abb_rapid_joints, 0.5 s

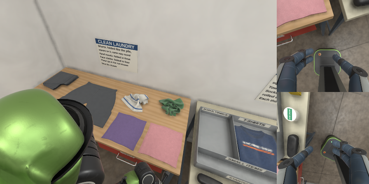R joints 22 -9 115 33 -83 126, 432 -300 973, 0 0 -100, -82 -57 -1, 50, tips 0 -34 145, 12 33 146, -12 33 146. L joints -23 -31 124 35 -70 97, 301 80 932, 26 0 -97, -9 -100 -2, 49, tips 0 34 145, 12 -33 147, -12 -33 147. Torso joints 771. Base. Head 40 42. Camera 95 53 1784, 57 48 -67, 64 -77 0
T_ROB_R: MoveAbsJ [22.5,-9.3,115.4,33.3,-83.0,125.5], vmax, fine, tool0;
T_ROB_R: g_MoveTo 49.9;
T_ROB_R: Set_thumb [0.0,-34.4,145.5];
T_ROB_R: Set_index [11.5,32.6,146.4];
T_ROB_R: Set_middle [-11.5,32.6,146.4];
T_ROB_L: MoveAbsJ [-22.7,-31.0,123.6,34.7,-69.8,96.5], vmax, fine, tool0;
T_ROB_L: g_MoveTo 49.4;
T_ROB_L: Set_thumb [0.0,34.0,145.1];
T_ROB_L: Set_index [11.5,-32.5,146.5];
T_ROB_L: Set_middle [-11.5,-32.5,146.5];
Set_torso [770.9];
Set_base [0.0,0.0,0.0];
Set_head [40.0,42.1];

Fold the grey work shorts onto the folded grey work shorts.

T_ROB_R: MoveAbsJ [21.7,-9.5,115.9,32.9,-82.7,126.1], vmax, fine, tool0;
T_ROB_R: g_MoveTo 50.1;
T_ROB_R: Set_thumb [0.0,-34.3,145.0];
T_ROB_R: Set_index [11.5,32.9,146.5];
T_ROB_R: Set_middle [-11.5,32.9,146.5];
T_ROB_L: MoveAbsJ [-21.6,-31.1,123.6,35.3,-70.2,95.5], vmax, fine, tool0;
T_ROB_L: g_MoveTo 50.0;
T_ROB_L: Set_thumb [0.0,33.7,145.1];
T_ROB_L: Set_index [11.5,-33.2,146.5];
T_ROB_L: Set_middle [-11.5,-33.2,146.5];
Set_base [7.3,33.7,1.8];
